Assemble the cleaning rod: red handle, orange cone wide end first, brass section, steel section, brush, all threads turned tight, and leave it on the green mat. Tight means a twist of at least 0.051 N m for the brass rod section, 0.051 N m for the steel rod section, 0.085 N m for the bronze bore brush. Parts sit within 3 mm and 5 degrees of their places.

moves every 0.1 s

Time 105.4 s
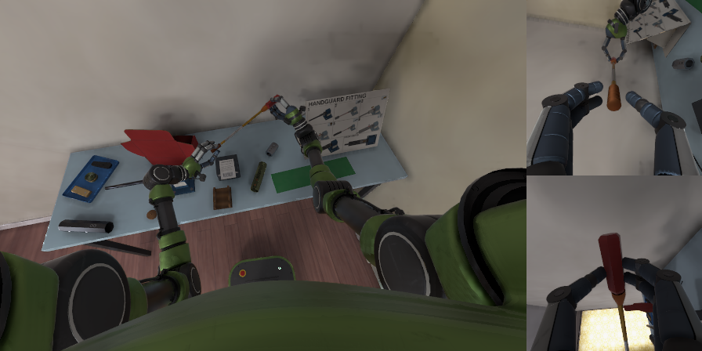C562 R511656425428503570503600499019t500482644i512517646m488518646e553639305 L451661365569495572507600500032t500525646i512476647m488476647e442655244

L499498497452504452500
L499498497452504452500
L499498497453504452500
L500499497453503451500
L500499498453503451500
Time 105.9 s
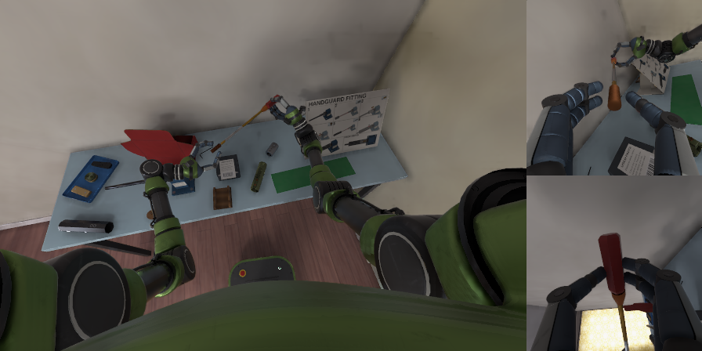C562 R511656425428503570503600499019t500482644i512517646m488518646e553639305 L451660365569496572568539438032t500525646i512476646m488476647e437653256

L500500498452503451500
L500499499453504451500
L500499498453503451500
L501499498453503451500
L501499498453503451500
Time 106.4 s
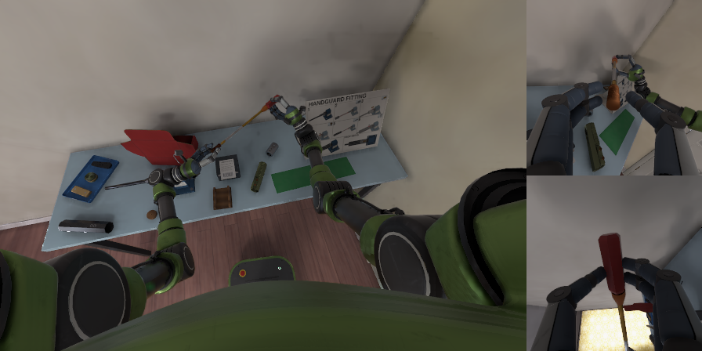C562 R511656424428503570503600499019t500482644i512517646m488518646e553639305 L451660365569497572562451439032t500525646i512476646m488476647e436652258

L501499498453503451500
L500499498453503451500
L500499498453503451500
L500499498453503451500
L500498498453502451500
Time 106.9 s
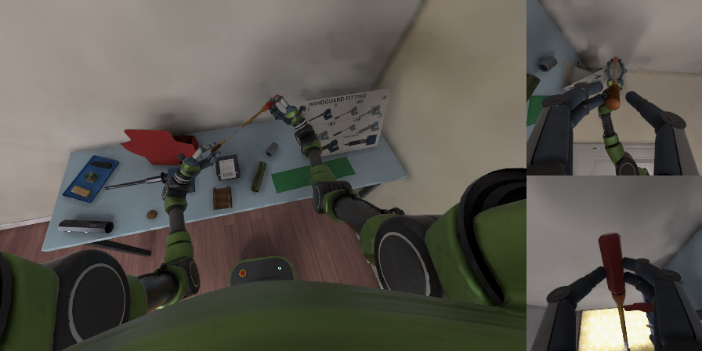C562 R511656425428503569503600499019t500482644i512517646m488518646e553639305 L451660365570497571493400503032t500525646i512476646m488476647e441654248

L500498498453502451500
L500498498453502451500
L500499499453502452500
L500499500457501456500t500494500i500505500m500505500
L500499500462501462500
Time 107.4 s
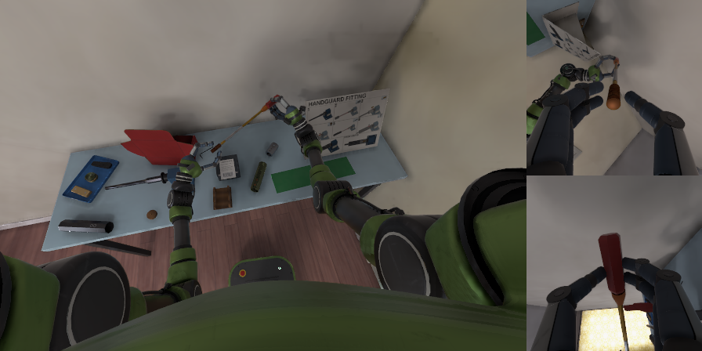C562 R511656425428503569503600499019t500482644i512517646m488518646e553639305 L451660365571496571437450560027t500522646i512478646m488478647e446655234

L500499500472500471500t500494500m500505500
L498498500484499483500t500494500i500505500m500505500
Lt500494500i500505500m500505500
Lt500494500i500505500m500505500
Lt500494500i500505500m500505500
